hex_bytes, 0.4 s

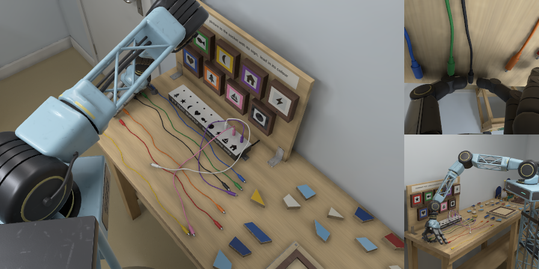R -292 1148 1064, -33 93 13, -64 -13 -76, 17, tips 0 -21 158, 30 124 157, 0 20 160, -30 124 157. Base. Camera 1156, 0 80 60, 100 0 0

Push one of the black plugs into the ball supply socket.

8E97FF7D0800800800E2D800800800800800800800800800800800800800800800
